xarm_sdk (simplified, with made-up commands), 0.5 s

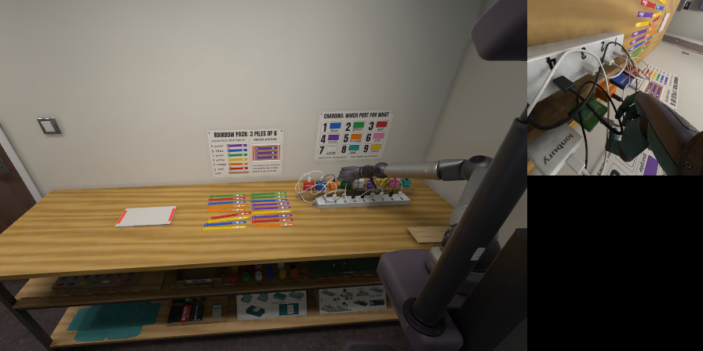R 762 86 128, 90 -4 -43, -8 96 -26, 9, tips 17 30 106, 17 65 108, 6 43 74, -10 40 66, -21 39 59. Base. Camera -380 531 823, 85 0 -52, 0 -100 0
arm.set_servo_cartesian([761.8, 86.4, 127.7, -149.3, 60.0, -148.2])
arm.set_gripper_position(79)
arm.move_thumb(17.1, 30.0, 106.5)
arm.move_index(17.5, 64.5, 108.2)
arm.move_middle(6.5, 43.2, 73.9)
arm.move_ring(-10.0, 39.8, 66.3)
arm.move_little(-21.2, 39.2, 59.4)
base.move(0.0, 0.0, 0.0)

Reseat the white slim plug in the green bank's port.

arm.set_servo_cartesian([762.7, 85.0, 128.2, -156.0, 61.9, -154.1])
arm.set_gripper_position(81)
arm.move_thumb(18.1, 30.0, 106.5)
arm.move_index(17.4, 64.2, 108.1)
arm.move_middle(6.5, 43.3, 74.1)
arm.move_ring(-10.0, 39.9, 66.3)
arm.move_little(-20.9, 39.1, 59.3)
base.move(0.1, 0.1, 0.0)
